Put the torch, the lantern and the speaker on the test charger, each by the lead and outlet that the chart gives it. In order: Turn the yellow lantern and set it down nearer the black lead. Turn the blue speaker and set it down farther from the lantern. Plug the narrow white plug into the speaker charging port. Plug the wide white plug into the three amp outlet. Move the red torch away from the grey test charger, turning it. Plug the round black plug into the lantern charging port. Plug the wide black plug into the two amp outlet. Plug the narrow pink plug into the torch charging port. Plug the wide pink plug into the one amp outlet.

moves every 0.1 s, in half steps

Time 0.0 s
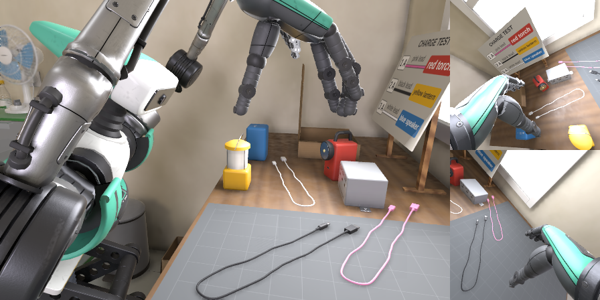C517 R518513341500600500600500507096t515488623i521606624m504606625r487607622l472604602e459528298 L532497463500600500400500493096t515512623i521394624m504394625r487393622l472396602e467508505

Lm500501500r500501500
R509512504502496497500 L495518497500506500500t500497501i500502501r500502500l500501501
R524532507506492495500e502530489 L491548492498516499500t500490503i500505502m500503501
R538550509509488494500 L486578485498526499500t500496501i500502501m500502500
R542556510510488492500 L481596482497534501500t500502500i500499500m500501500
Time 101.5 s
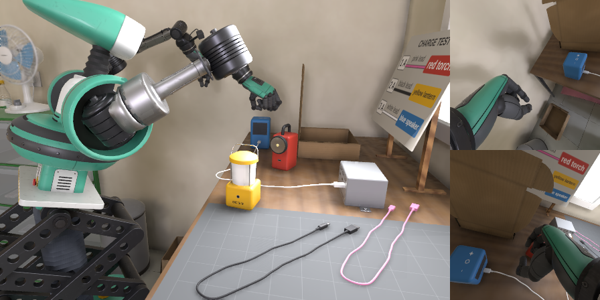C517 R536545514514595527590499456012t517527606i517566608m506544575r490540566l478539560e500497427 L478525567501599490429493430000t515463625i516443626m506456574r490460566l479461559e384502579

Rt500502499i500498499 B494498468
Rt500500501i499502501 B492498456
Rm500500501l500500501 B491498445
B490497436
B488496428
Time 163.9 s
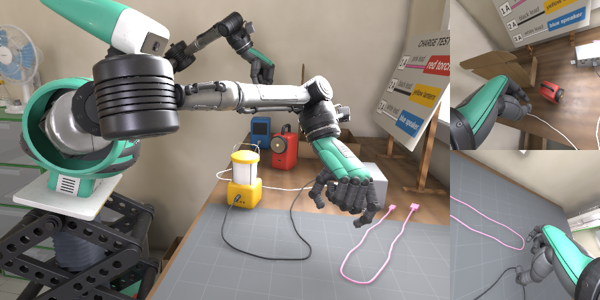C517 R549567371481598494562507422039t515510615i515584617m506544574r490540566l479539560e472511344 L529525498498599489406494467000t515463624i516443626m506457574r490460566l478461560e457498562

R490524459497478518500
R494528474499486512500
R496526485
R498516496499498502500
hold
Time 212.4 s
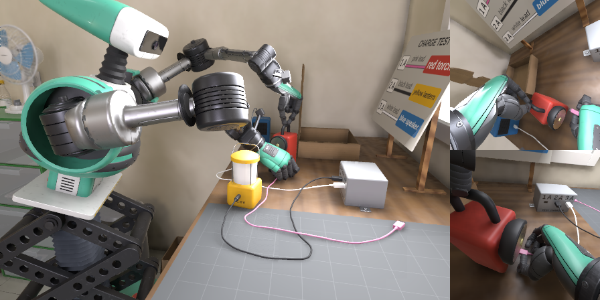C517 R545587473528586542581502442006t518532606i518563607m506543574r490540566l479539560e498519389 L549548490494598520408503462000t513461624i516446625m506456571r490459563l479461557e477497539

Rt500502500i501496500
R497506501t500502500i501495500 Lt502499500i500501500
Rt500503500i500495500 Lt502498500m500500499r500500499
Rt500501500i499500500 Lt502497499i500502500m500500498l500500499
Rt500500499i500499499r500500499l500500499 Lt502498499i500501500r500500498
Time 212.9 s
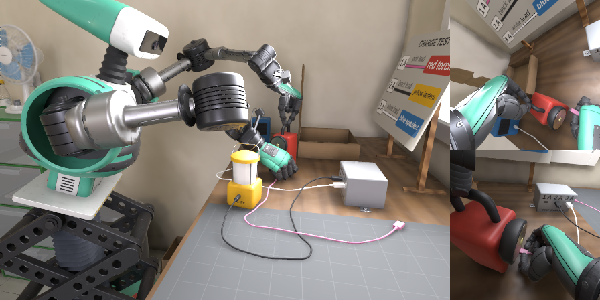C517 R545587473528586542581502442001t518534606i518558607m506543574r490540566l479539560e498519389 L549548490495598520408503462000t513461624i516447625m507456570r490459563l478461557e477497539

Rt500502498i500498498m500500497r500500497l500500497 Lt502499500i500499500r500500499
R500508500 Li500499500
R497510501t500503499i500497500m500500497r500500497l501500497 Lt502500500m500500501r500500501
Rm500500497r500500497 Ll501500501
Rm500500497l501501498 Lr500500501
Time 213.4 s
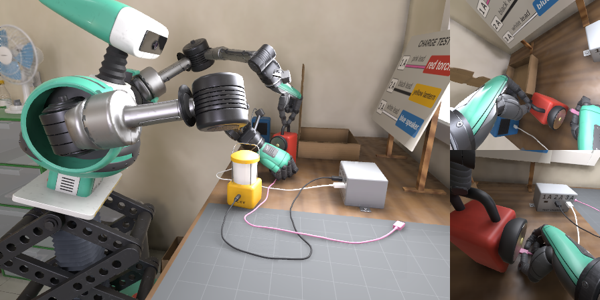C517 R545587473528586542581502442001t518534606i519558607m506543569r490540562l479539556e498519389 L549548490495598520408503462000t514461624i517446625m507456571r490459563l479461557e477497539

Rm500500497r500500497l500500498 Li500499500m500500501r500500501
Rm500500497l500500498
Lt502499500i500501500
Rt500506498i501494498m500501498r500501499l500501499 Lt502495499i500504499m500500499r500500499l500499499
Rt501509496i502491496r500501499l500501499 Lt502494498i501505498m500500497r500500497l500500498
Rt501510495m500501498r500501498l500501499 Lt502495499i501503499l500500498
Ri501490496m500501498l500501499 Lt502497499i500501500m500500497r500500497l500500498
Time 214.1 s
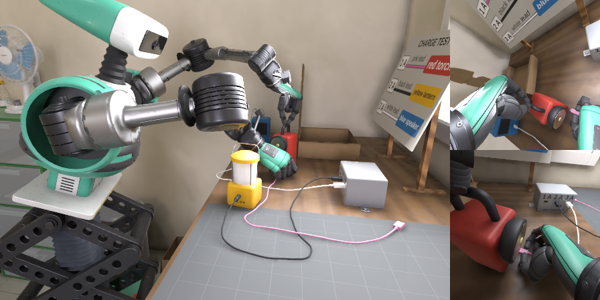C517 R545587473528586542581502442001t518535606i519558607m506544565r490541558l478540553e498519389 L548548490495598520408503462000t513460624i517448624m507456569r490459561l479461556e477497539

Ri501490496r500501498l500501499 Lt502498499r500499499l500499499
Rl500501499 Lt502499500i500499501
Rm500500499r499501499 Lt502499500m500500501r500500501l500500501
Lt502500500i500498500m500500502r500500502
R498506499 Lm500500503l501501502
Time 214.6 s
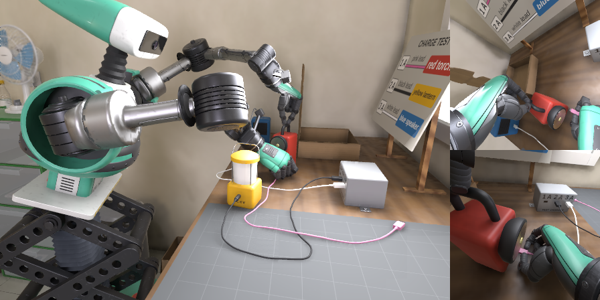C517 R545587473528586542581502442002t518535606i519557607m506545563r490542556l478542551e498519389 L548548490495598520408503462000t514461624i517447625m507456569r490459561l478460555e477497539

R495498497 Li499498500r500500502
R493490493
R491484489 Lt502495499i500502500
R492478487t500507496i501493496r500501499l500500499 Lt502492498i501505499m500500497r499500497l500499498
R490478486t499504498i500496498
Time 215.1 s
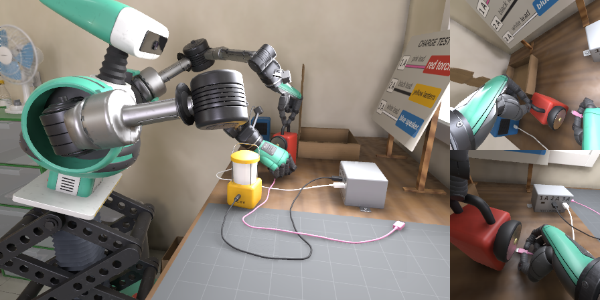C517 R543585471527586542581502442002t518534606i519557608m506545563r490542556l478542551e497517386 L549548490494598520408503462000t513460624i517447625m507456570r490459562l479460556e477497539

R490476486 Lt502496499i500503499m500500497l500500498
R487476484t500504498 Lt502498499i500501499m500500498r500499498l500499498
R490478486 Lt502499500i500499500m500500499r500499499l500500499
Lt502500500m500500501r500500501l500500501
Li500499500m500500502
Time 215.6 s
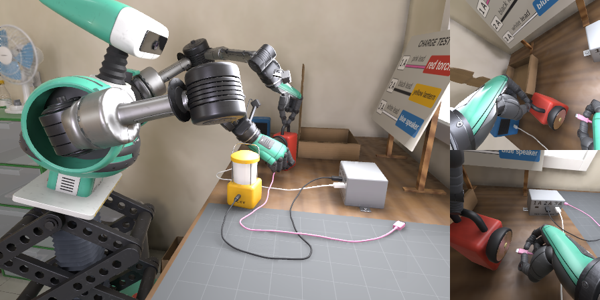C517 R541579468528586542581502442002t517534606i518557608m506545563r490543556l478542550e496514382 L549548490494598520408503462000t513460624i517447624m507456567r490458560l478460554e477497539

Lt502500500i500498500m500500503r500501502l501500502
R500500500 Lr500501502
Lt502498499i500501500
Lt503494498i501505499m500500499r500499499
R498498499 Lt503491497i501508497m500500497r500499497l500500498
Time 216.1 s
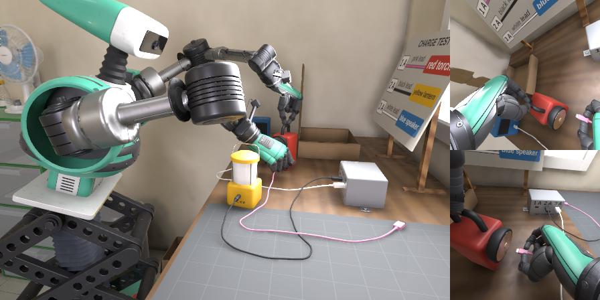C517 R541579468527586542581502442002t517534606i518557608m506545563r490543556l478542550e496514382 L549548490494598520408503462000t513460623i517447624m507456569r490459561l479460556e477497539

hold
R498498499 Lt502493498i500505498m500500497r500499497l500499498
Lt502494498i500503499m500500497r500499497l500499498
Lm500500497l500499498
Lt503495499m500499498r500499498l500499498
Rt501505498i501495497 Lt502496499i500502500
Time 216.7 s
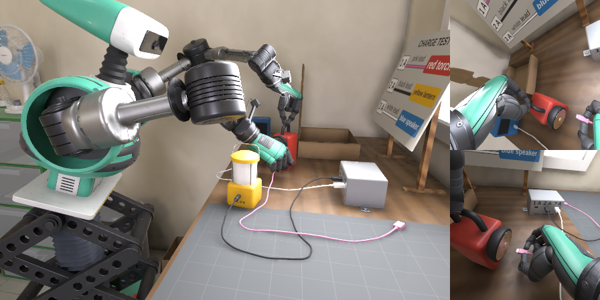C517 R541579468527586542581502442002t517534606i518557608m506545563r490543556l478542550e496514382 L549548490494598520408503462000t513459623i517449624m507455564r490458557l478458552e477497539

R497500505498506499500i501494496 L500506500l501500500
R492500509499512497500t501507498i502493496 L500510500t502498500i500501500m500501501r500500501l501501501
R485500514499516497500i501493496 L499514502t503499500i500499500m500501502r500501502l501501502
R483502517499520497500 L501520503i500498500m500501503r500501503l500501502
R486502517498520499500 L501524503t502500500m500500504r500501503l500501503
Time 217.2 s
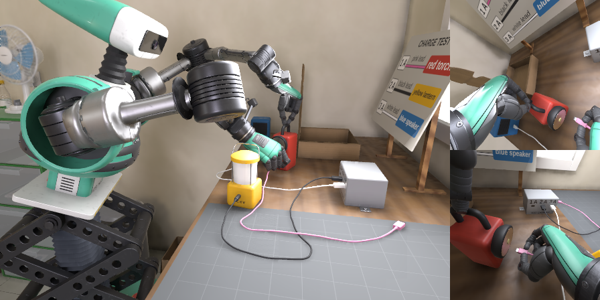C517 R539579469532586539576501435002t518534607i518557608m506545563r490543556l478542550e497514388 L549548490495598520408503462000t513460624i517448624m507456565r490458558l479459553e477497539

R490502515498516499500 L501526503i499497501m500500504r500501503
R493500510498512499500 L499528502t503498500i500499501l501501502
R497502508498508499500 Lt503493498i501503500m499500500l501500500
R499502504 Lt503492498i501504499m500500497r500499498l500499498
Lt503495499i500501500
